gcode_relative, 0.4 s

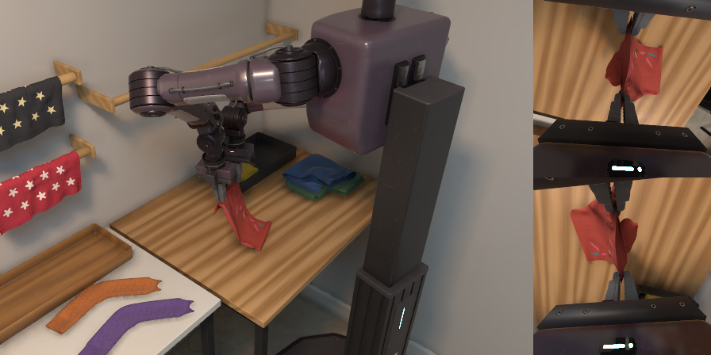R 449 90 948, -6 0 -100, 87 48 -5, 7. L 394 191 948, -2 -11 -99, -88 -48 7, 4. Base. Camera -626 895 1822, 63 -55 -54, -64 -77 3

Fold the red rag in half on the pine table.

T1 G91 G1 X0.0 Y0.0 Z0.0 A0.0 B0.0 C0.0 S5.3
T2 G91 G1 X0.0 Y0.0 Z0.0 A0.0 B0.0 C0.0 S6.1
